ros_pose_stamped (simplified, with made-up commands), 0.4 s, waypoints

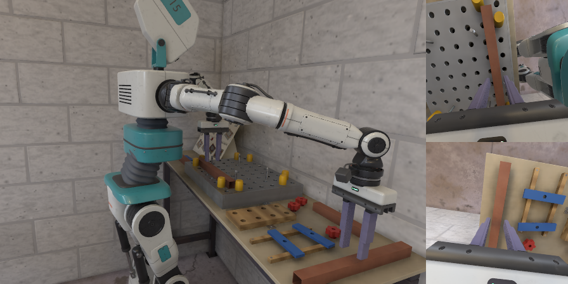R 260 -754 61, 0 1 -100, 17 98 1, 39. L 281 -91 123, 0 0 -100, -98 17 0, 40. Base. Camera -353 -1058 424, 54 82 -19, 84 -54 3
right_pose: {position: {x: 0.2601, y: -0.7540, z: 0.0614}, orientation: {x: -0.087, y: -0.996, z: -0.004, w: 0.001}}
right_gripper: {position: 0.0391}
left_pose: {position: {x: 0.2813, y: -0.0907, z: 0.1231}, orientation: {x: 0.642, y: -0.766, z: 0.001, w: 0.002}}
left_gripper: {position: 0.0399}
base: {forward: 0.0000, left: 0.0000, turn_left: 0.000}

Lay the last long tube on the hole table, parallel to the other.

right_pose: {position: {x: 0.2794, y: -0.7584, z: 0.0198}, orientation: {x: -0.088, y: -0.996, z: 0.000, w: 0.000}}
left_pose: {position: {x: 0.2943, y: 0.0049, z: 0.1327}, orientation: {x: 0.642, y: -0.767, z: -0.002, w: 0.001}}
base: {forward: 0.0000, left: 0.0000, turn_left: -0.001}
